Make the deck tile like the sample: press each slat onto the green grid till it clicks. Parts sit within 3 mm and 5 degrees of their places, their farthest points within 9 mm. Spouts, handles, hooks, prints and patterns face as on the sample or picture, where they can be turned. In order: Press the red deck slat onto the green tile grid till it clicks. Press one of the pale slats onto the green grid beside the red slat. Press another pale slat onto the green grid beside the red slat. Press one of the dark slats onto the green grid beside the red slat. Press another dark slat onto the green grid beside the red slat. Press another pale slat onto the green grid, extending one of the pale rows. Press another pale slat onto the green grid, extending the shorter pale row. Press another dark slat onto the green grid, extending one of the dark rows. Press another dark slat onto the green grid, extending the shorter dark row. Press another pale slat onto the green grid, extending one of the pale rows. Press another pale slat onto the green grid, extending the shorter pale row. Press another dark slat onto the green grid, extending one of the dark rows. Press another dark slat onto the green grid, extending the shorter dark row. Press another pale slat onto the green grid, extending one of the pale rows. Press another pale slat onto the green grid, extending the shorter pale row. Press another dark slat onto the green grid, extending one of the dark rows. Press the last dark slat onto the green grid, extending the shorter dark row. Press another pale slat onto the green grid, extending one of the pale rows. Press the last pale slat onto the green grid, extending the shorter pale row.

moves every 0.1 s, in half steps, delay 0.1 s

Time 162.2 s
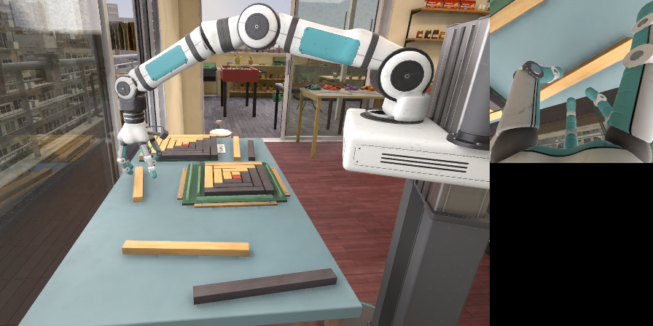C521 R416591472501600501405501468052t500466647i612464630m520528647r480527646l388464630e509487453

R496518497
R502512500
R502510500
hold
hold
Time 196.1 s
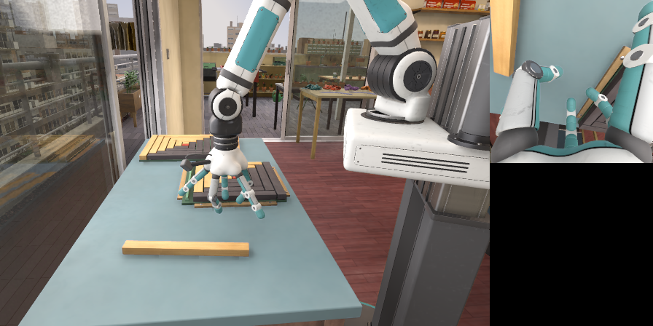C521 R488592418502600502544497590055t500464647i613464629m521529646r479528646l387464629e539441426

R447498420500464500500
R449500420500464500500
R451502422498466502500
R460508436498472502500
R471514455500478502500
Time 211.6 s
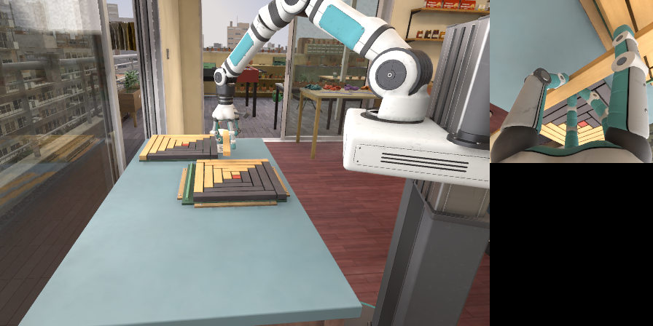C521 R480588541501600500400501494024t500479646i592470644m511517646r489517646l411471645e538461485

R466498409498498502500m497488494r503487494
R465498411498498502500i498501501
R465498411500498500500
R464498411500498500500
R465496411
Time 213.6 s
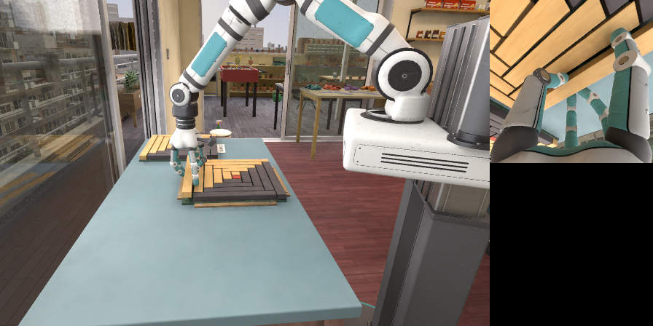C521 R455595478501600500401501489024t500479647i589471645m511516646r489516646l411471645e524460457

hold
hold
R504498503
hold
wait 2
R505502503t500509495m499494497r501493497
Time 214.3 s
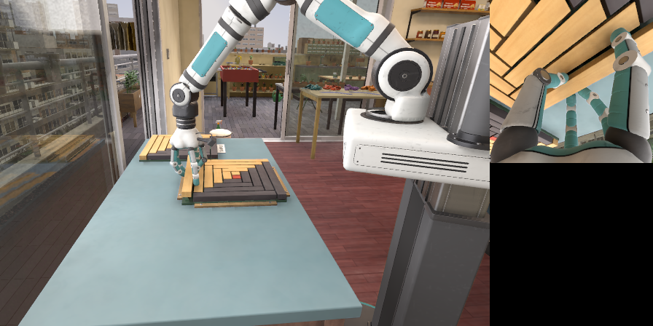C521 R455595478501600500401501489024t500479647i589471645m511516646r488516646l411471645e524460457

R507506504t500501500m500499500r500499500
Rt500499500m501500500r500501500
Rm501500500r499501500
R504502501t500499500m501500500
R502500500t500498500i502500499m501500499r498500499l498499499
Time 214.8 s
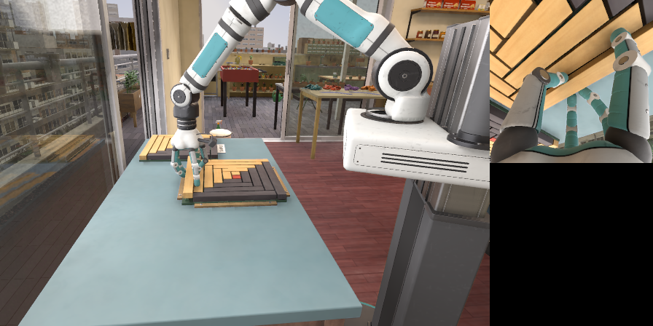C521 R456596479501600500401501489028t500478647i589471645m512518646r488518647l411471645e523460457

R500496502t500494500i503499499m504503499r496503499l497499499
R494490501t500489500i512496493m507508499r493507499l487496493
R480490500t500489500i513496492m507510501r493509501l484495491
R468494497t500494500i513496492m505507501l485495490
R468500497i511496492l489497491
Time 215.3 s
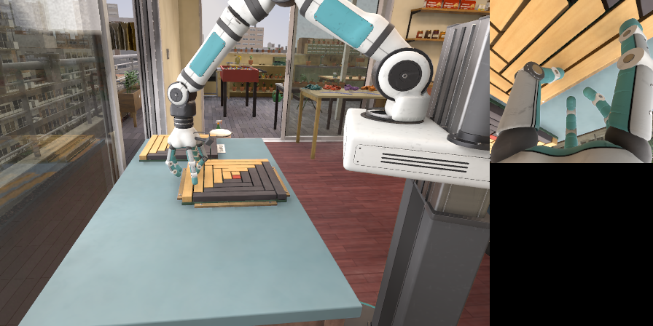C521 R452595478501600500401501489049t500466646i601467639m519526646r481525646l397466637e523461457

R478504497i509497493l495499496
R490512500
R500522500
R502536500i503499497l496498496
R502552500
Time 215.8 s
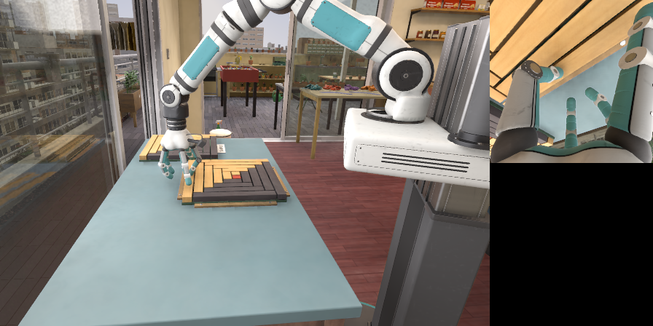C521 R448597478501600500401501489052t500466645i611464631m520527646r480527647l390465632e520465457

R500554500t500500502
R498550500499500506500t500498504l497499497
Rt500498506
Rt500497506
Rt500497507
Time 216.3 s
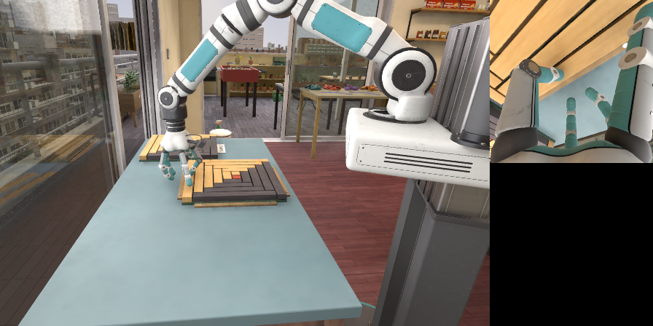C521 R449598478505600501401505489051t500468643i611464631m520527646r480527647l389464630e518468457

R498548500t500491507m503504500r498504500
R498542500t500486506m505507500r495507500
R500532500t500480505m506509500r494509500
R504512501t500475504m507509500r493509500
R506490499t500470503m507509500r493509500
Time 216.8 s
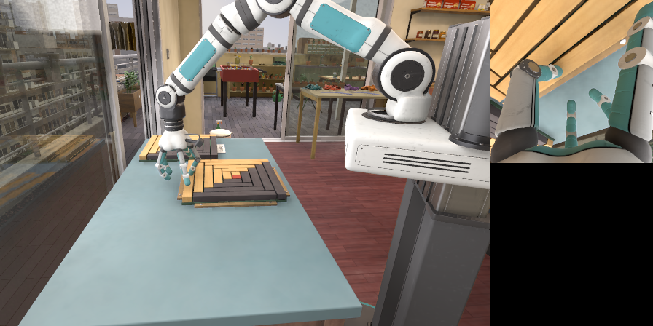C521 R447597478505600501401505489066t500463646i611464631m525535646r475535647l388464630e518468457

R504462499t500469501m505507500r495507500
R490436498t500489499
R467422493t500508498
R443426488t500513499
R427432487t500510499
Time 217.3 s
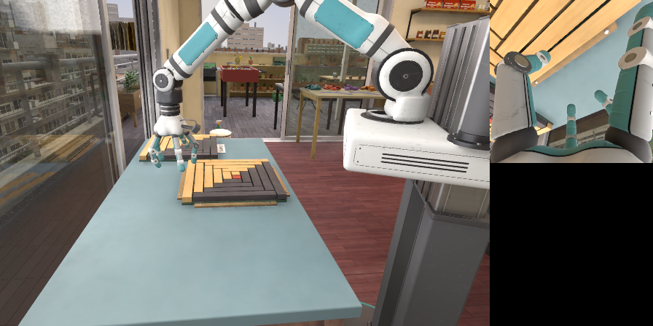C521 R442583477501600500401501489094t500440648i611464631m531543646r469543647l388464630e522461455

R419440485
R418450483
R424462484
R441476488
R461488492
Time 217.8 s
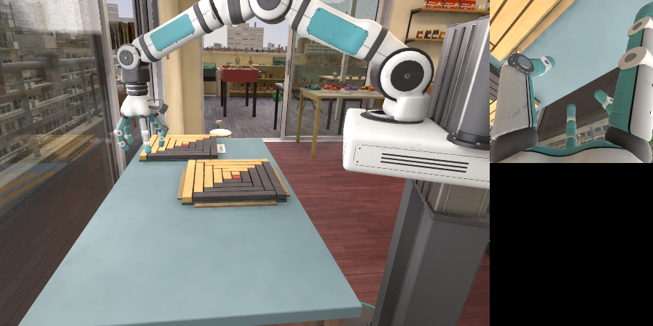C521 R419569472501600500401501489090t500447647i611464631m531543646r469543647l388464630e514474452

R482496498
R496498501
hold
R502498500
hold
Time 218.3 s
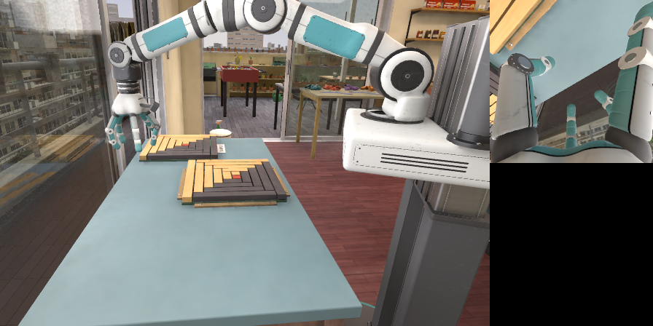C521 R416569471501600500401501489090t500447647i611464631m531543646r469543647l388464630e512478452

hold
hold
hold
hold
hold
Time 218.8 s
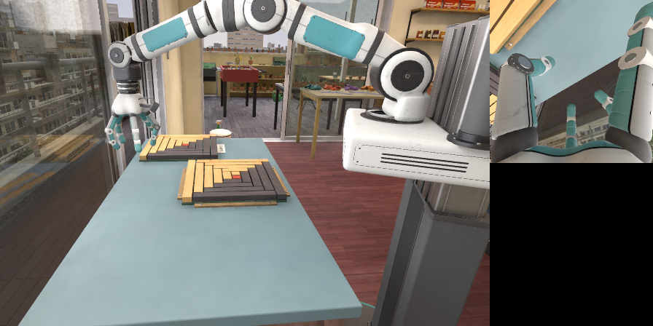C521 R416569471501600500401501489090t500447647i611464631m531543646r469543647l388464630e512478452

done
